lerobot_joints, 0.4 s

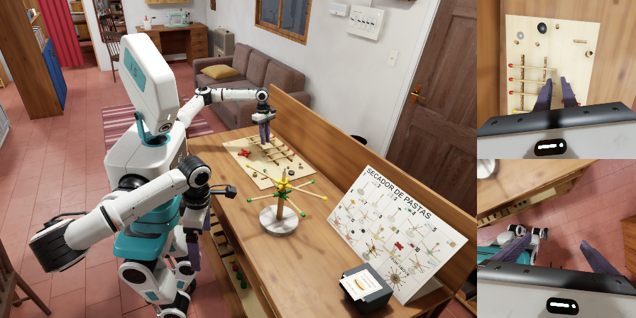R joints 0 116 31 122 -51 99 -137, 294 -327 290, 0 0 -100, 0 -100 0, 128. L joints 120 78 -117 81 102 -87 -42, 458 519 144, 12 -11 -99, -70 -71 0, 23. Torso joints 377. Base. Camera 449 -853 949, -8 82 -56, 99 11 1
{"right_j1.pos": -0.2, "right_j2.pos": 116.2, "right_j3.pos": 31.4, "right_j4.pos": 121.8, "right_j5.pos": -51.0, "right_j6.pos": 99.3, "right_j7.pos": -137.4, "right_grip.pos": 100, "left_j1.pos": 120.2, "left_j2.pos": 77.6, "left_j3.pos": -116.6, "left_j4.pos": 81.3, "left_j5.pos": 101.8, "left_j6.pos": -86.7, "left_j7.pos": -42.0, "left_grip.pos": 18, "t1.pos": 377.4, "forward.pos": 0.0, "left.pos": 0.0, "turn_left.pos": 0.0}

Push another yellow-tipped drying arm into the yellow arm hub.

{"right_j1.pos": -0.3, "right_j2.pos": 116.3, "right_j3.pos": 31.4, "right_j4.pos": 121.7, "right_j5.pos": -51.1, "right_j6.pos": 99.3, "right_j7.pos": -137.5, "right_grip.pos": 100, "left_j1.pos": 116.2, "left_j2.pos": 79.6, "left_j3.pos": -116.0, "left_j4.pos": 71.6, "left_j5.pos": 97.2, "left_j6.pos": -82.4, "left_j7.pos": -21.2, "left_grip.pos": 15, "t1.pos": 377.4, "forward.pos": 0.0, "left.pos": 0.0, "turn_left.pos": 0.0}
